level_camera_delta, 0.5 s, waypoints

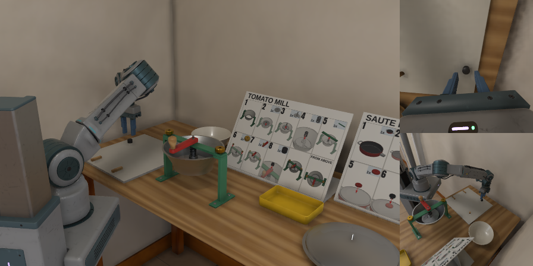R -307 595 1563, 0 100 0, -84 0 54, 38. Camera 656, 0 36 93, 100 0 0

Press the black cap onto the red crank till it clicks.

R501509500500500500500
